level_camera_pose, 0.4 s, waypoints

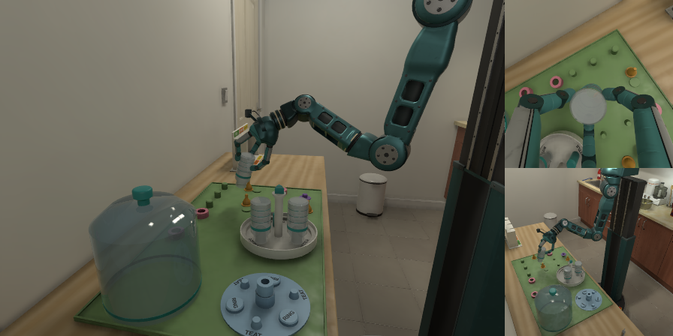R -18 250 895, -49 84 23, 85 39 36, 47, tips 0 -32 151, 28 16 152, -28 16 152. Base. Camera 421, 0 30 96, 100 1 0
R495563474451584523585539536047t500500500i500500500m500500500 B500500500

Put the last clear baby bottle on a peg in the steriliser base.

R515563439466594507584527548033t500507498i489494496m510494496
